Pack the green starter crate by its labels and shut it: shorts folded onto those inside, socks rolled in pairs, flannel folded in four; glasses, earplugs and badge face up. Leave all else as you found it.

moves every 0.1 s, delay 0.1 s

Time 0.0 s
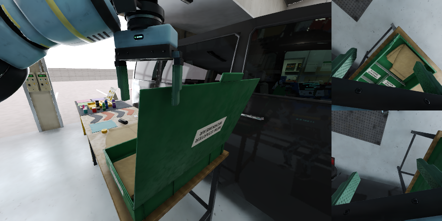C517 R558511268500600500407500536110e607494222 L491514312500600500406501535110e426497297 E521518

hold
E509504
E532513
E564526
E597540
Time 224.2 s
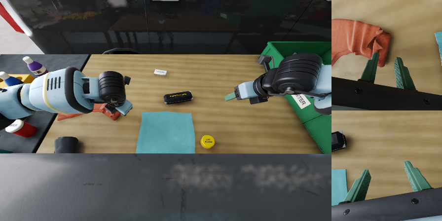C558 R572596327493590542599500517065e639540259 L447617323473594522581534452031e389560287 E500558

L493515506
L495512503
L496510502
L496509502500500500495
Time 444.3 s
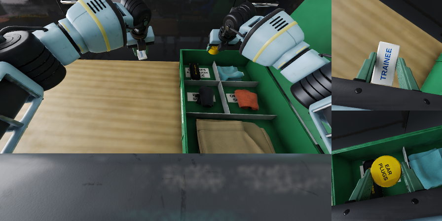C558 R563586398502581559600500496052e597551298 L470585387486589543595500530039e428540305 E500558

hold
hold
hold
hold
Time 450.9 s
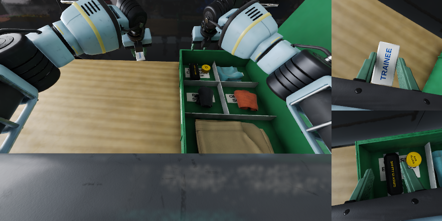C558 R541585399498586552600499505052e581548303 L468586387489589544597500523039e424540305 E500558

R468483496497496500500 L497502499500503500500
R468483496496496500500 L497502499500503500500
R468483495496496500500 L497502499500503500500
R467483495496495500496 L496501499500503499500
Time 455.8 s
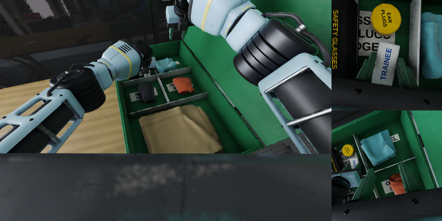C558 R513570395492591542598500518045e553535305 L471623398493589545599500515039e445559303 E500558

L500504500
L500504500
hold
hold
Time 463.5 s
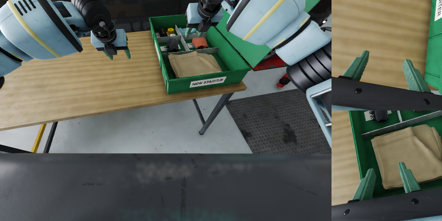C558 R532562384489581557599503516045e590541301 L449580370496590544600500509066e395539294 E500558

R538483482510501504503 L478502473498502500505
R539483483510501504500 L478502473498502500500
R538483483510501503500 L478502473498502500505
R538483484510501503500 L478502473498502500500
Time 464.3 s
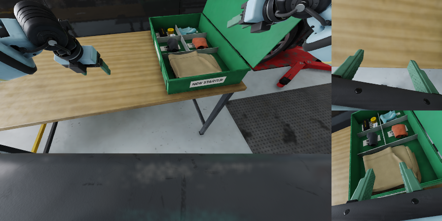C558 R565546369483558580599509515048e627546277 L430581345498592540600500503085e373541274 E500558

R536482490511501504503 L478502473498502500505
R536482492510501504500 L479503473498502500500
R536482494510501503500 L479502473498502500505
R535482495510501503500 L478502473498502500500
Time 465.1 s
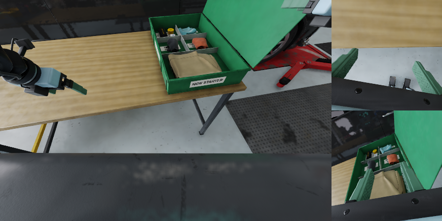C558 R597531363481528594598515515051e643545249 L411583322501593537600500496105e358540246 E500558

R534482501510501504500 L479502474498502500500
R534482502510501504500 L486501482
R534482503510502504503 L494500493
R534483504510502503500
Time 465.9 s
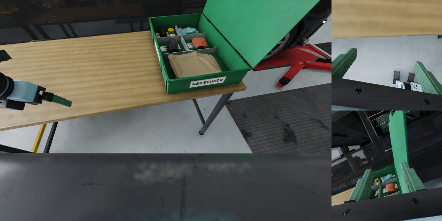C558 R627515365483495598596521518054e646542238 L402584311502594534600500494110e355539231 E500558

R528485505509501503500
R524488504507501502500
R514494502504501501500
hold
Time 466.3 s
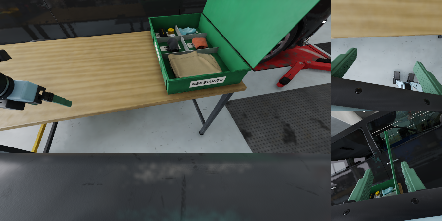C558 R639508367485481597596522519054e645544241 L402584311502594534600500494110e355539231 E500558

R500499500
hold
R499500501
R499500505
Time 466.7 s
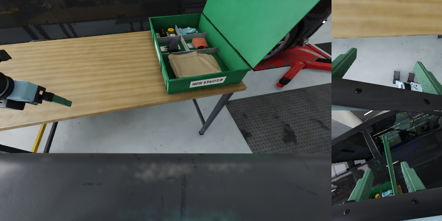C558 R640507367485480597596523519054e645544241 L402584311502594534600500494110e355539231 E500558

R499498511500500500496
R498497518
R497496523500500501496
R496496526
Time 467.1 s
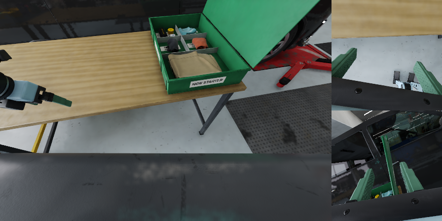C558 R640506372485480597596522519050e644546247 L402584311502594534600500494110e355539231 E500558

R496495527500500500497
R497495525
R498496522
R498497517
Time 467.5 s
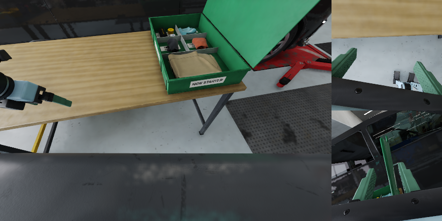C558 R638504383485480597595523519043e638548260 L402584311502594534600500494110e355539231 E500558

R498498511
hold
hold
hold
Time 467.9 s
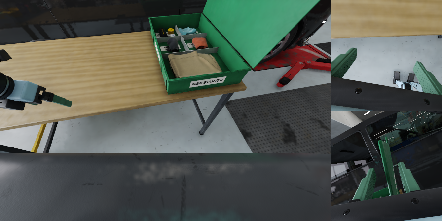C558 R637503388485480597595523519043e635547266 L402584311502594534600500494110e355539231 E500558

R500500500500500500496
hold
R500500500500500500496
hold
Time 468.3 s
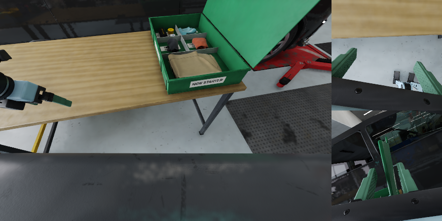C558 R637503388485480597595523519039e635547266 L402584311502594534600500494110e355539231 E500558

R500500500500500500496
hold
R500500500500500500496
hold
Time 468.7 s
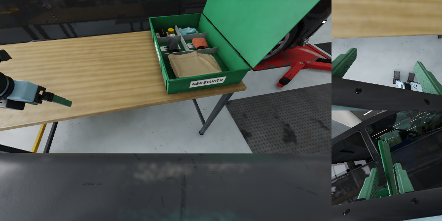C558 R637503388485480597595523519031e635547266 L402584311502594534600500494110e355539231 E500558

R500500500500500500496
hold
R500500500500500500496
hold
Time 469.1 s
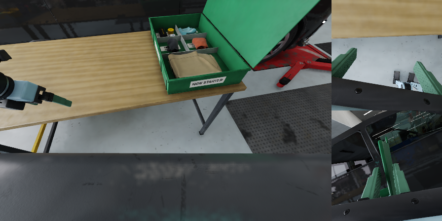C558 R637503388485480597595523519023e635547266 L402584311502594534600500494110e355539231 E500558

R500500500500500500497
hold
hold
R496499499500500499500
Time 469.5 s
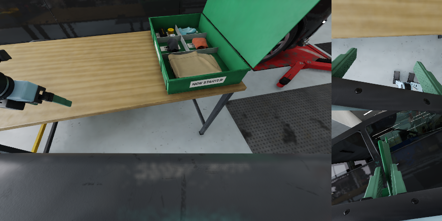C558 R637503388485480597595523519016e635547266 L402584311502594534600500494110e355539231 E500558

R491498498501500498500
R487497497502500496500
R482496497502500495500
R478495496502500494500
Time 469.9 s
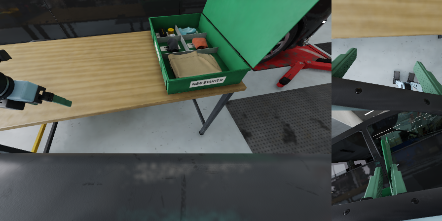C558 R634503388485479597596519519016e635547265 L402584311502594534600500494110e355539231 E500558

R473494495503500493500
R469495494503500491500
R466496493503500490500
R463498493504500490500
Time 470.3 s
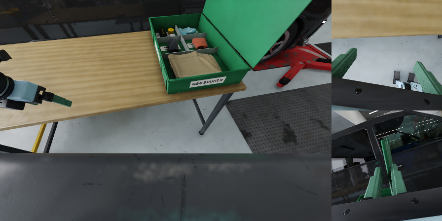C558 R622501385482477596598508520016e637545262 L402584311502594534600500494110e355539231 E500558

R461500493504500490500
R461502493504500489500
R462502492504500489500
R462504492504500489500e494513506
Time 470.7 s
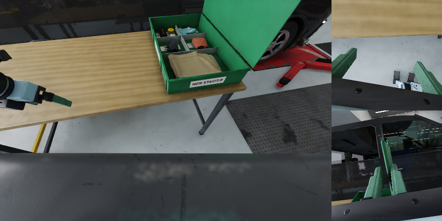C558 R606500382479475594598491520016e635551265 L402584311502594534600500494110e355539231 E500558

R461506492504499489500
R462508493504499490500
R462509493504499489500 L500500500
R462511493504499489500e486522510
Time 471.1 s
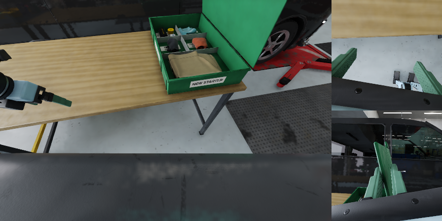C558 R589503378474473593595474519016e632557268 L402584311502594534600500494110e355539231 E500558

R463513493504499489500e482527512
R463516493504499489500e480528511
R465516493504499489500e480527509
R465518493504499490500e478527508
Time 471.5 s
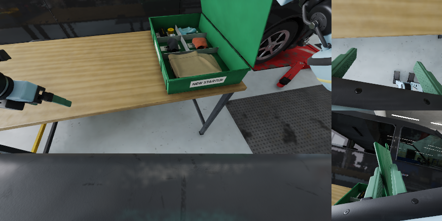C558 R572508375468472591589457518017e625568272 L402584311502594534600500494110e355539231 E500558

R465520493504499490500e477527507
R466521494504499489500e476526505
R467522494503499489500e476526503
R469524494503499489500e476525500
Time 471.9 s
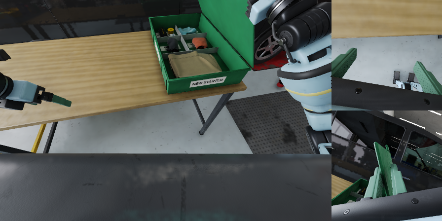C558 R557517372462472588580442516017e615580275 L402584311502594534600500494110e355539231 E500558

R469526494504499489500e476525498
R470527494504499489500e477524496
R471528494503498490500e478523495
R473529494503498490500e479522493
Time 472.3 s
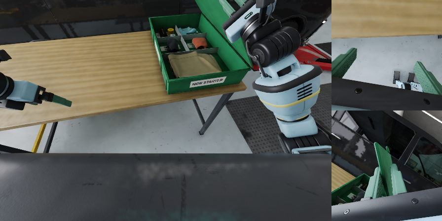C558 R543528369457475586569429514017e604591274 L402584311502594534600500494110e355539231 E500558

R474529494504498489500e480521491
R475531494504498489500e481520490
R477532495503498489500e482518489
R478534495503498489500e484516488
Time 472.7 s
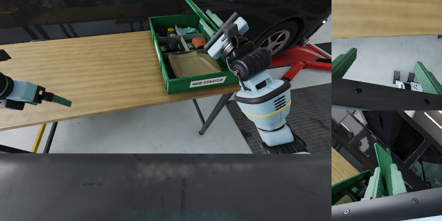C558 R532541367450478584556418511017e596600270 L402584311502594534600500494110e355539231 E500558

R479534495503499490500e486514487
R481535496503499490500e488513487
R484533496503498490500e489512488
R486532497502498491500e490511489
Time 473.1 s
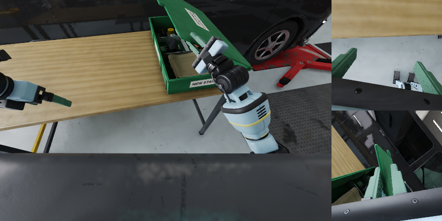C558 R523557365446482582542409508017e589607265 L402584311502594534600500494110e355539231 E500558

R488530497502498491500e493508490
R489529497502498491500
R491527497502499492500e500504493
R493526498502499493500e499504493
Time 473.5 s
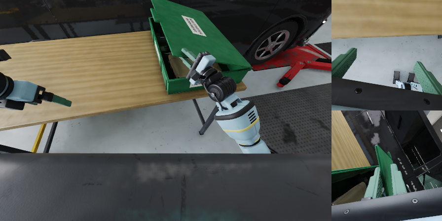C558 R517570364441488580528404506017e587610261 L402584311502594534600500494110e355539231 E500558

R493524498502499494500
R495521498501499494500
R496520499501499495500
R497517499501499495500
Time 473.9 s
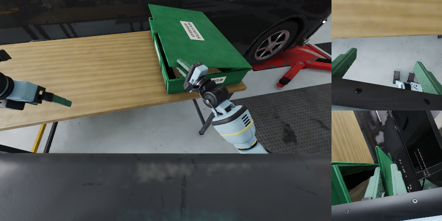C558 R514581363439492579518402504017e587611258 L402584311502594534600500494110e355539231 E500558

R497516499501499495500
R498514499501499496500
R498512499501499497500
R498510499e499502498
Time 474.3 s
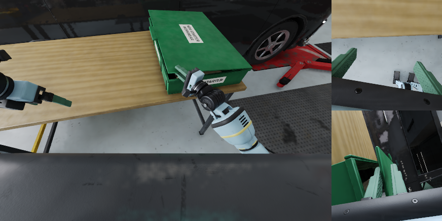C558 R513589363438495578511401502017e589611258 L402584311502594534600500494110e355539231 E500558

R499508499500500498500e497503498
R499506499500500498500e499501499
R499503500501499499500e501499500
Re501499500
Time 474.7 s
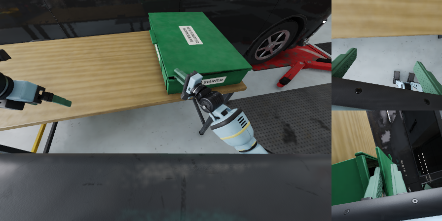C558 R512592363438497578508400502017e589611257 L402584311502594534600500494110e355539231 E500558

R500500500500500500500
hold
hold
R501501499
